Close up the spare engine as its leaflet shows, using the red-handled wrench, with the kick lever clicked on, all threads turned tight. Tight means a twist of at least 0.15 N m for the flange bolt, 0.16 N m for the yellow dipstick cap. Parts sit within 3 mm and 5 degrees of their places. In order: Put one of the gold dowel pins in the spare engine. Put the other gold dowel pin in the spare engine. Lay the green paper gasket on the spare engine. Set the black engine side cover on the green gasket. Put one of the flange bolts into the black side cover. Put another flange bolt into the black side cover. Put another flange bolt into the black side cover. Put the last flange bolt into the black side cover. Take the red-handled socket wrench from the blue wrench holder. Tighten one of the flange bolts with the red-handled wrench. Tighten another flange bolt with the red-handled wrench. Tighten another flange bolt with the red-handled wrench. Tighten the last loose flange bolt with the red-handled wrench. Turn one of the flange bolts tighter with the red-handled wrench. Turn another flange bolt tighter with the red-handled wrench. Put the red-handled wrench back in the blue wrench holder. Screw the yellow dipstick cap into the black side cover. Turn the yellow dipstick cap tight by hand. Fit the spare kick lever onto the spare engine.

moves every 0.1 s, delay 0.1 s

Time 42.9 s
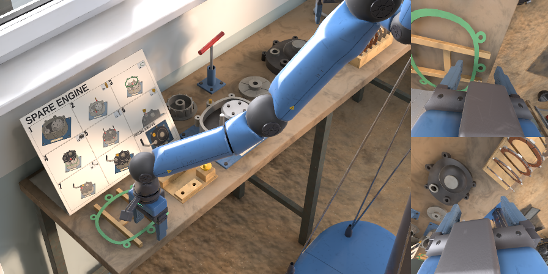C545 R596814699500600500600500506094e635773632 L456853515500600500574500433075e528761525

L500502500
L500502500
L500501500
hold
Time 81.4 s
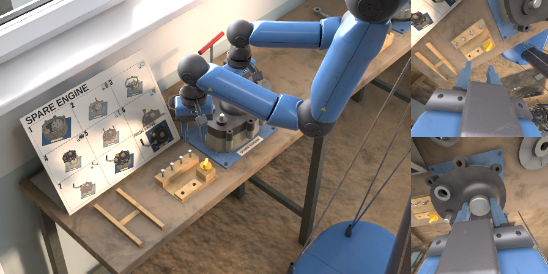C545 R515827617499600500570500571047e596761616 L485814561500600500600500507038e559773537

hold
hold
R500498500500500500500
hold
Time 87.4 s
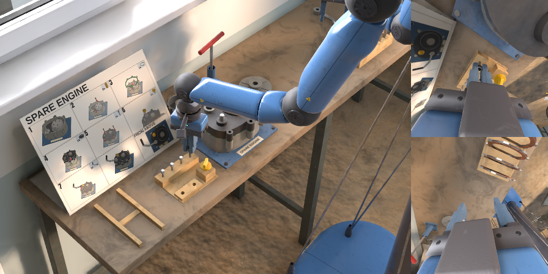C545 R597814699500600500597500476064e636773632 L481842580500600500592500461009e552771545

L503446505500499500500
L508452513
L513464523500499499500
L520478537500498499500
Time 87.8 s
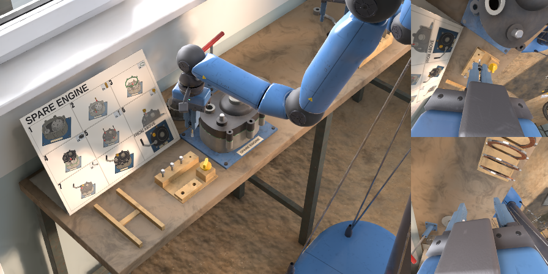C545 R597814699500600500597500476064e636773632 L484821584499600500593501462009e553771545

L527489548
L531494553500499500500
L532494554500499500500
L531493555501498500500
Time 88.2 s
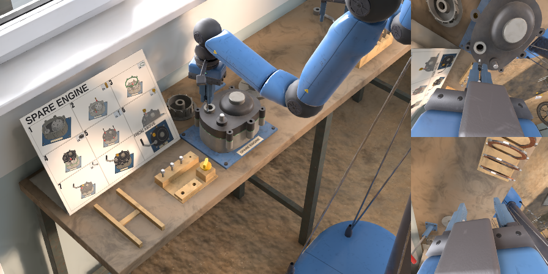C545 R597814699500600500597500476064e636773632 L495816605500600499593500464009e554770551

L531494554
L530494553500499499500
L527497548500499499500
L519506534501499500500
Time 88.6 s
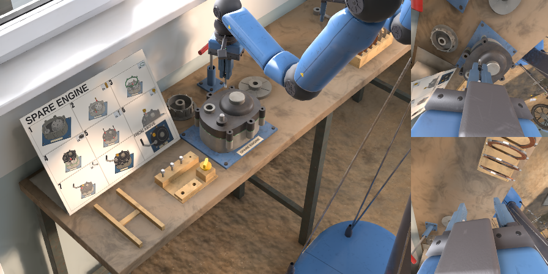C545 R597814699500600500597500476064e636773632 L508813629500600499594500466009e554766563

L510513518
L503510506
hold
hold
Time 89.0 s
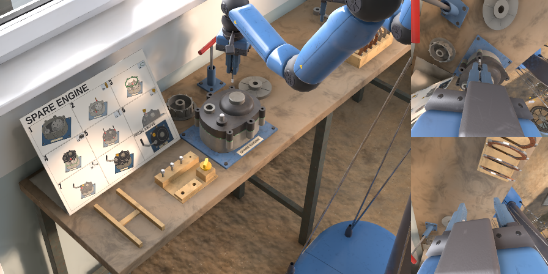C545 R597814699500600500597500476064e636773632 L512817637500600500594500467009e554764569

hold
L500507499
L500513499499499501500
L500514499
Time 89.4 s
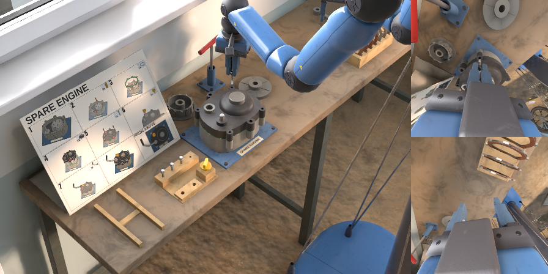C545 R597814699500600500597500476064e636773632 L512819636500600500594500467009e554764568

L499514500500500501500
L499518499
L500521499
L500517500
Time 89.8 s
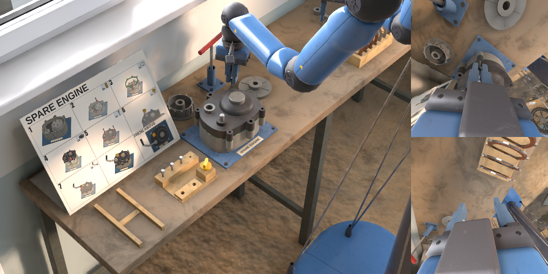C545 R597814699500600500597500476064e636773632 L512827636499600499595501468009e555764569

L500511500
L500505500
hold
hold
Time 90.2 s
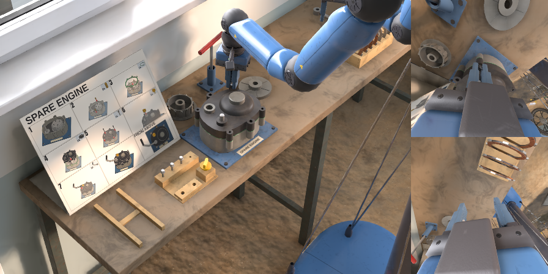C545 R597814699500600500597500476064e636773632 L512831636499600499595501468009e554764569

hold
L499501500
L499500500500500500510
hold
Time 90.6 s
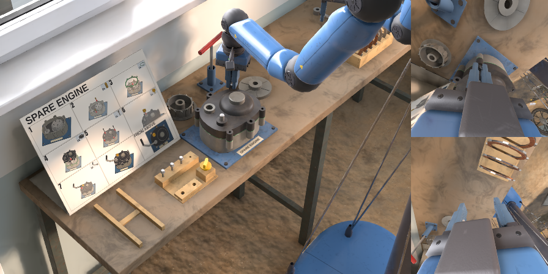C545 R597814699500600500597500476064e636773632 L512831636499600499595501468009e554764569

hold
hold
hold
L500499500
hold
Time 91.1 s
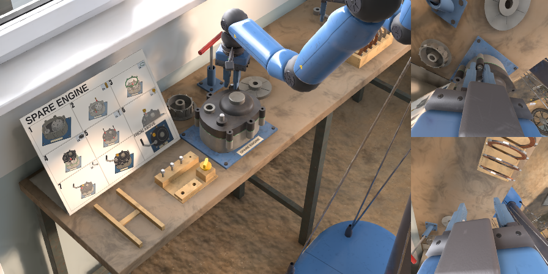C545 R597814699500600500597500476064e636773632 L512831636499600499595501468019e554764569

hold
hold
hold
L500493500
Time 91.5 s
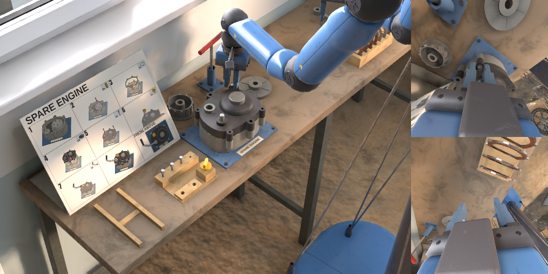C545 R597814699500600500597500476064e636773632 L512831636499600499595501468019e554764569

L499486499
L491479491500503500500
L481477480500505500500
L470486468500506500500
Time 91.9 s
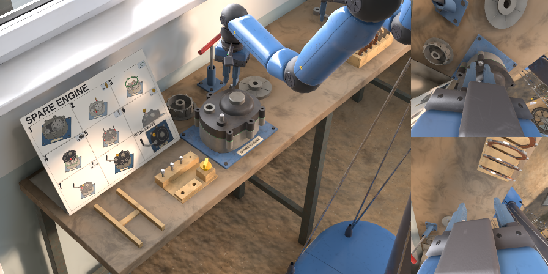C545 R597814699500600500597500476064e636773632 L510825635499600499594501466019e554765568

L463499459500507500503
L460507455500508499500
L462510453500508500500
L467511451500508500500
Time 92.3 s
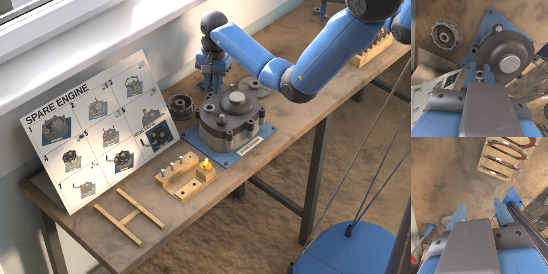C545 R597814699500600500597500476064e636773632 L495823618500600500590500456022e551767560

L471511449500508500500
L475511446499507500500
L478512445499507500500
L481517447500508500500
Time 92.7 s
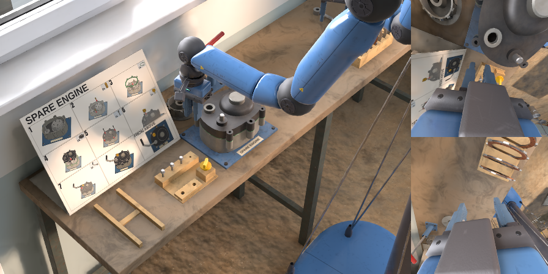C545 R597814699500600500597500476064e636773632 L482828595500600500584500446022e549769550

L483522453500507501500
L489524468499506501500
L495523484499504500500
L499513495
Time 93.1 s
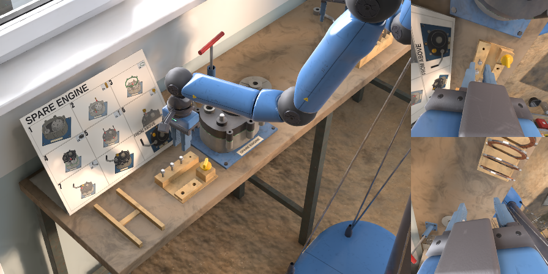C545 R597814699500600500597500476064e636773632 L475837574500600500578500437022e549770544

hold
L501500500
L500500500
hold
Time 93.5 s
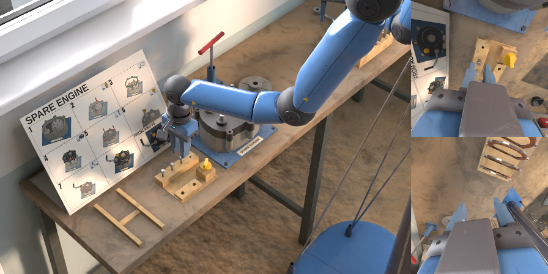C545 R597814699500600500597500476064e636773632 L475841573500600500577500436022e548770543

L500501500
L500511500500501500500
L501519501
L500513501500501500500
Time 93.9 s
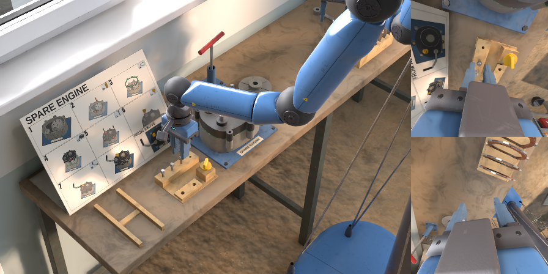C545 R597814699500600500597500476064e636773632 L475843573500600500576500435022e548770544

hold
hold
L501499499500500500478
hold
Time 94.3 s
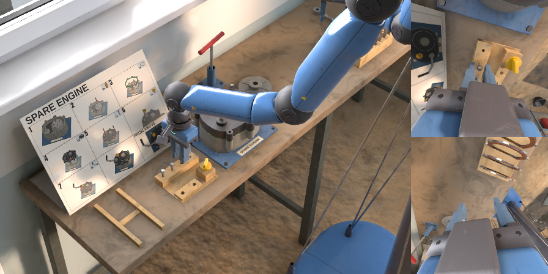C545 R597814699500600500597500476064e636773632 L475846573500600500576500435022e547769544

L500500500
hold
hold
hold
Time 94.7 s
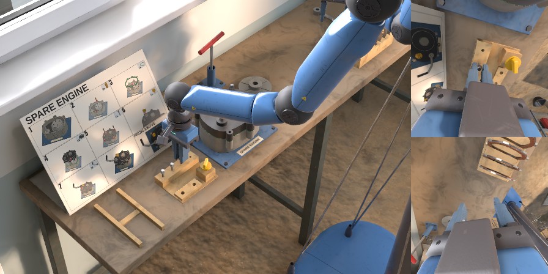C545 R597814699500600500597500476064e636773632 L475846573500600500576500435009e547769544

hold
hold
L500485500
L502471501
L515468505500504500500
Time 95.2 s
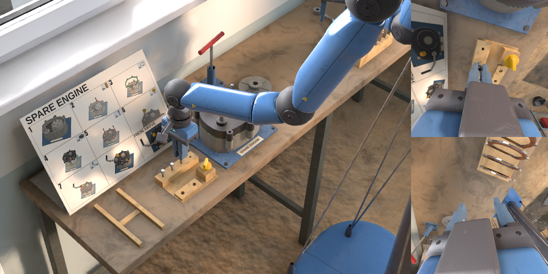C545 R597814699500600500597500476064e636773632 L475842573500600500576500435009e547769544

L530469510500509500500
L542469515500512500500
L549471517500513499500
L549474517500512499500
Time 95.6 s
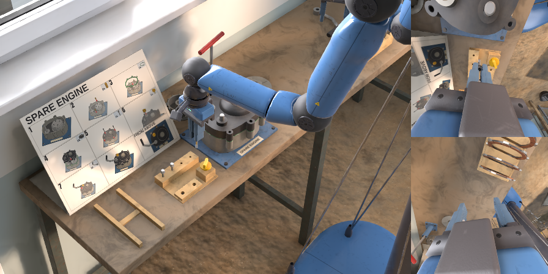C545 R597814699500600500597500476064e636773632 L489828579499600500566500425009e558773541

L546477516500511499500
L538482513500509499500
L529487510500507499500
L516493506501504499500
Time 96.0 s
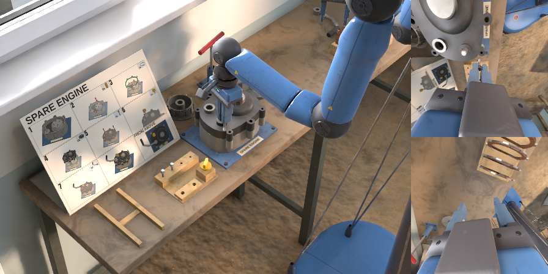C545 R597814699500600500597500476064e636773632 L507818585500600500554500416009e569775538

hold
L500500500500500500500
hold
L500501500
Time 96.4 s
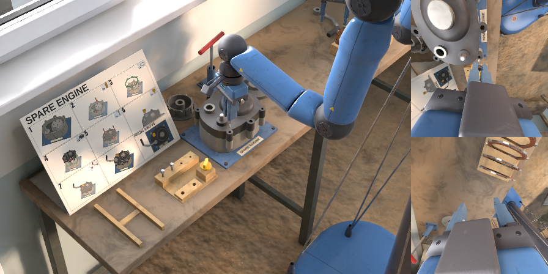C545 R597814699500600500597500476064e636773632 L510817586500600500552500415009e571775537

L500507500
L500513500499501500500
L500514500
L500514500
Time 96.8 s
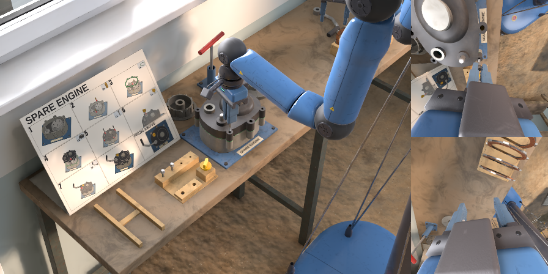C545 R597814699500600500597500476064e636773632 L510821586500600499551499414009e571775537

L500518500
L500521500
L500518500
L500511500
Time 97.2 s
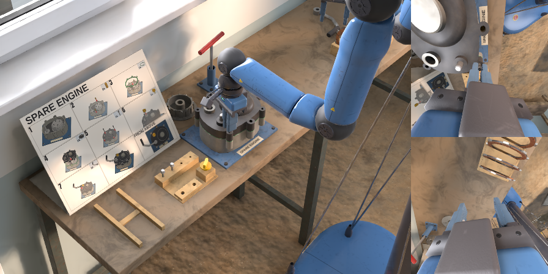C545 R597814699500600500597500476064e636773632 L510830586500600499551499414009e571775536

L501505500
hold
R499500500
hold
hold
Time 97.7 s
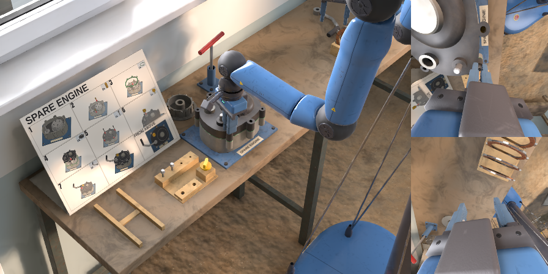C545 R597814699500600500597500476064e636773632 L510831586500600499551499414009e571775536

L500501500
L500500500500500500510
hold
hold
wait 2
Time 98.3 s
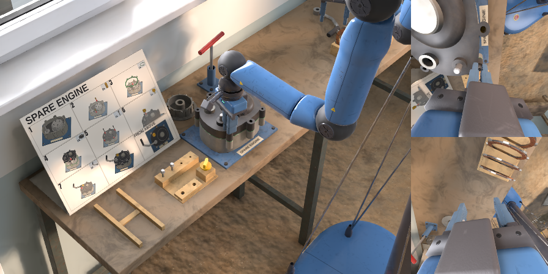C545 R597814699500600500597500476064e636773632 L510831587500600499551499414014e572775536

hold
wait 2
L500493500
L498486499
L488486494
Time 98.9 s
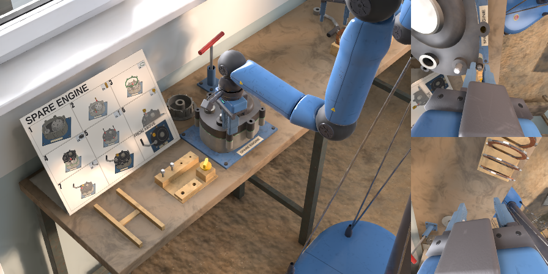C545 R597814699500600500597500476064e636773632 L510830587500600499551499414019e571775536

L475489488500499500503
L461497482
L452505478500499500500
L448510476
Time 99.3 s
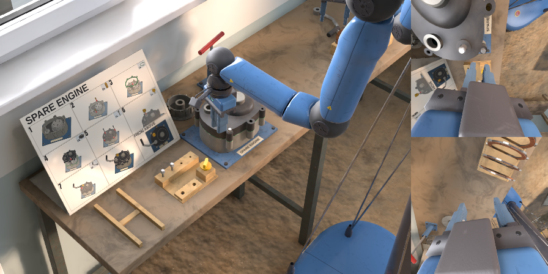C545 R597814699500600500597500476064e636773632 L499826582500600499552500415019e566774539

L448514476500499500500
L452519478
L458523480500499501500
L471524487
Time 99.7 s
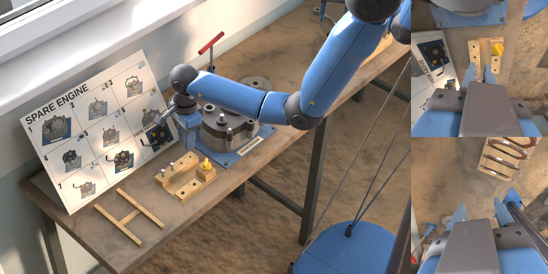C545 R597814699500600500597500476064e636773632 L477832571501600500553499415022e551771542

L486521494
L495513498
hold
hold
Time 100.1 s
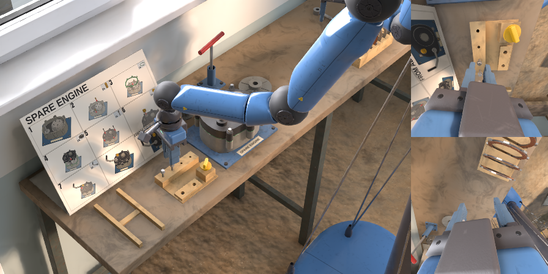C545 R597814699500600500597500476064e636773632 L468841567500600500554500416022e543768543

hold
L501510500
L501520501500499500478
L501514501
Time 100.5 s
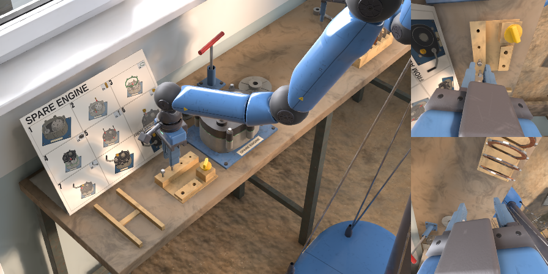C545 R597814699500600500597500476064e636773632 L469843567500600500554500416022e543768543

L500504500
hold
hold
hold
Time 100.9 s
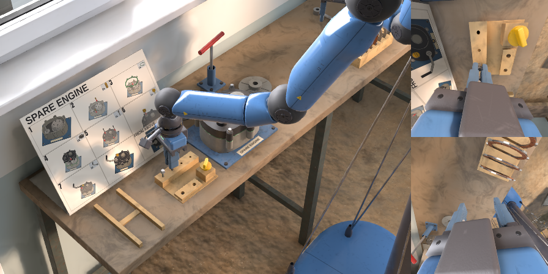C545 R597814699500600500597500476064e636773632 L469846567500600500555500416009e542768543

hold
hold
L500486500
L502471501
L509459503500495500500
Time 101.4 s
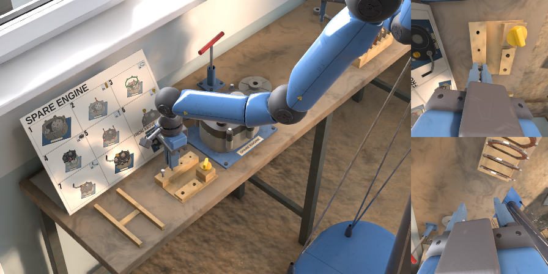C545 R597814699500600500597500476064e636773632 L469844567500600500555500416009e543768543

L518455507500491500500
L532461513500489499500
L543470517500488499500
L549479520500488499500
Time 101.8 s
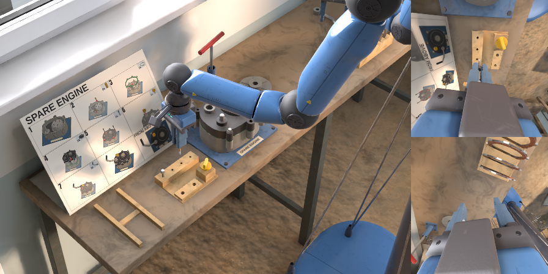C545 R597814699500600500597500476064e636773632 L477826570499600500564500423009e552771542

L552485523500488499500
L551488526500488499500
L550489528501488499500
L548489531501488499500
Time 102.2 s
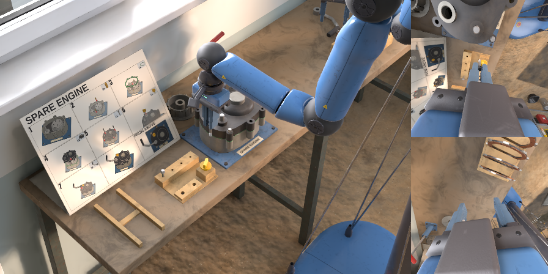C545 R597814699500600500597500476064e636773632 L498818581499600499577500436009e565774539

L546489534500488500500
L543489537500488499500
L542491539501488499500
L540497540501489499500
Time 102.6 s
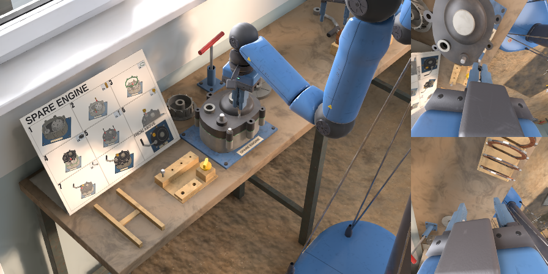C545 R597814699500600500597500476064e636773632 L519813596499600500587500451009e571775539

L536503537500489499500
L525511525500491499500
L513516513501494500500
L505511505
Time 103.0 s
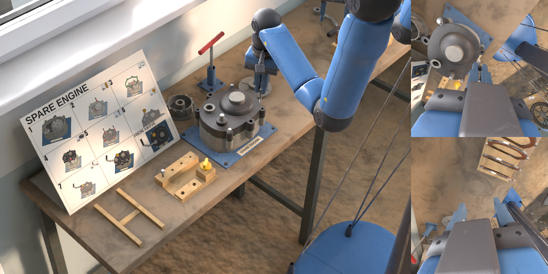C545 R597814699500600500597500476064e636773632 L533814610500600499594500465009e571774543

hold
hold
hold
L501507501
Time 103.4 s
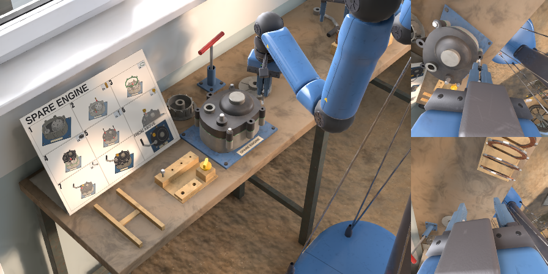C545 R597814699500600500597500476064e636773632 L534817612500600500595500467009e571775542

L501514501501500500500
L500515500
L500514499
L500518499500500501500
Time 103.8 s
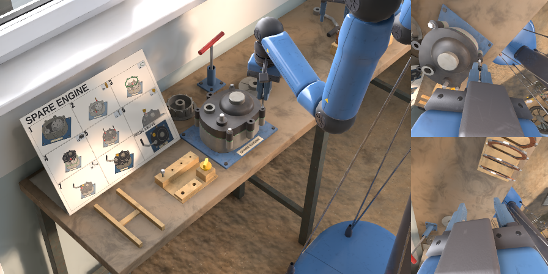C545 R597814699500600500597500476064e636773632 L535822612500600501595500467009e572775542

L500521500
L500517500
L500511500
hold
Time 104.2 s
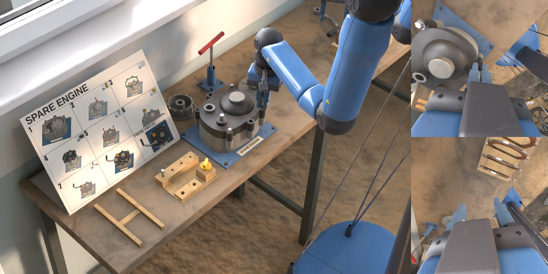C545 R597814699500600500597500476064e636773632 L535830612499600501595501467009e572775541

L500502500
hold
hold
L500501500
L500500500500500500510
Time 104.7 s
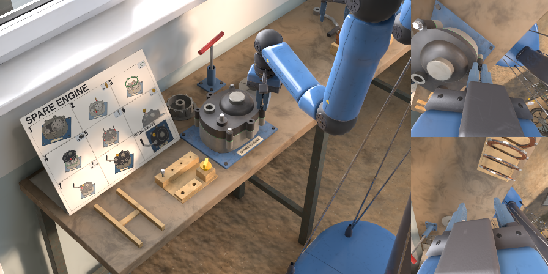C545 R597814699500600500597500476064e636773632 L535831612499600501595501467009e572775541

hold
hold
hold
hold
L500499500
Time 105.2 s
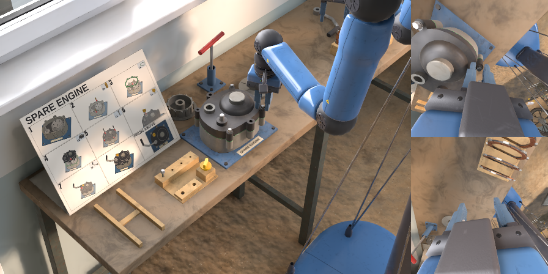C545 R597814699500600500597500476064e636773632 L535831612499600501595501467019e572775541

hold
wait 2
L500493500
L499485499500501500500
L495477493500505500500
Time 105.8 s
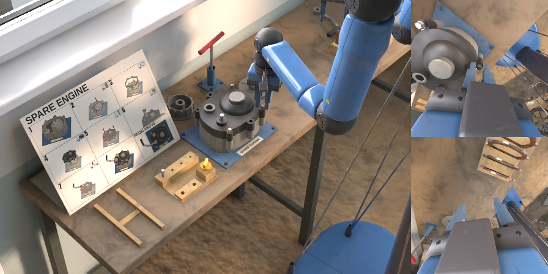C545 R597814699500600500597500476064e636773632 L535829612499600501594501467019e572775541

L489473485500509500500
L479484473500512500500
L470498463499514499503
L463505461499515500500
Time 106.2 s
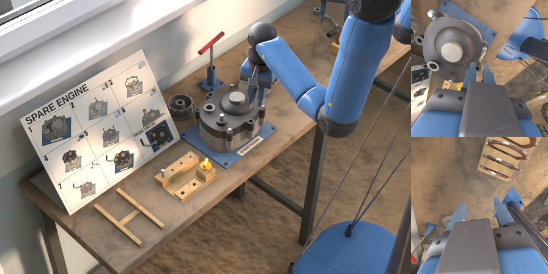C545 R597814699500600500597500476064e636773632 L528821603499600501588501453019e573775538

L458508462500516500500
L455509464499516500500
L454509467499515501500
L454509468499515501500
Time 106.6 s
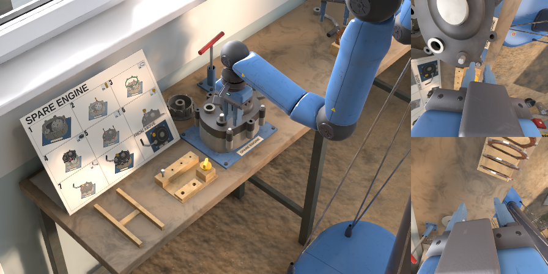C545 R597814699500600500597500476064e636773632 L509824586500600501575500434022e572775536

L453509468499516501500
L452509468500516501500
L451509469500516500500
L449508472499515500500
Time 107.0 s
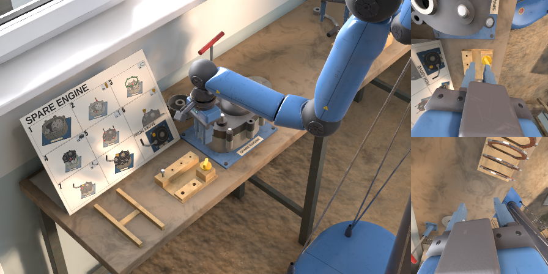C545 R597814699500600500597500476064e636773632 L489828572500600501557501418022e563774538

L449509476499515501500
L452515481499515501500
L458521487499514501500
L473522493500511501500
